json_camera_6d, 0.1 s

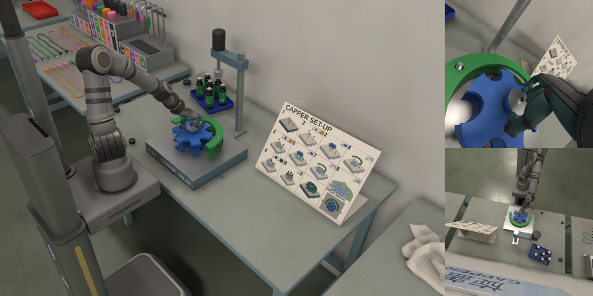R -123 -77 1568, -1 78 63, 100 -2 4, 31, tips 12 10 91, 13 69 91, 5 37 53. Base. Camera 1082, 1 -77 -63
{"arm": {"position": [-0.123, -0.077, 1.568], "rotation": [-0.048, -0.628, 0.777, 0.999, -0.023, 0.044], "gripper": 0.031, "thumb": [0.012, 0.010, 0.091], "index": [0.013, 0.069, 0.091], "middle": [0.005, 0.037, 0.053]}, "base": [0.000, 0.000, 0.000]}

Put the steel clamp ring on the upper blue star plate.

{"arm": {"position": [-0.122, -0.077, 1.568], "rotation": [-0.048, -0.628, 0.777, 0.999, -0.022, 0.043], "gripper": 0.035, "thumb": [0.014, 0.007, 0.093], "index": [0.013, 0.071, 0.093], "middle": [0.005, 0.037, 0.055]}, "base": [0.000, 0.000, 0.000]}
